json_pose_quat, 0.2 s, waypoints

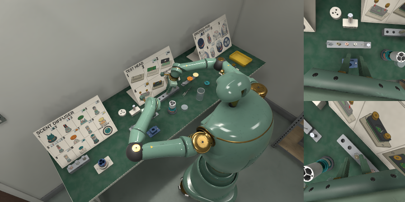R 585 -11 932, 15 26 -96, 85 -53 -1, 30. L 465 263 1004, 34 -7 -94, -21 -98 0, 24. Base. Camera -145 656 2090, 50 -35 -79, -63 -78 -6
{"right": {"position": [0.585, -0.011, 0.932], "rotation": [0.078, -0.865, -0.479, -0.128], "gripper": 0.030}, "left": {"position": [0.465, 0.263, 1.004], "rotation": [0.020, 0.979, -0.102, 0.177], "gripper": 0.024}, "base": [0.000, 0.000, 0.000]}

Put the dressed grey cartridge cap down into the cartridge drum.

{"right": {"position": [0.593, -0.011, 0.921], "rotation": [0.078, -0.861, -0.488, -0.125]}}
